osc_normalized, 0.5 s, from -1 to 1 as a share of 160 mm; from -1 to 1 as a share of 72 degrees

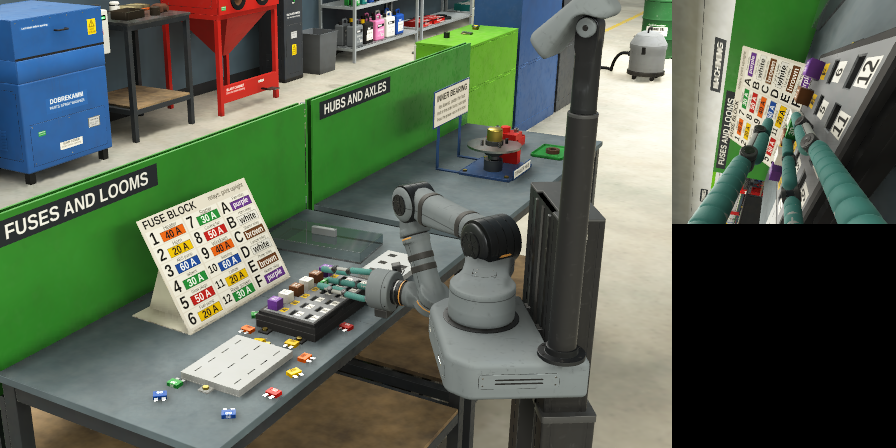R 358 -494 902, 84 -55 -5, -49 -71 -50, 34. Base. Camera 426 1730 1875, -4 -94 -35, -100 4 0

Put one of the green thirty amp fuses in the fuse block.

[-0.006, 0.007, -0.070, 0.000, 0.000, 0.000, 1.00, 0.000, 0.000, 0.000]
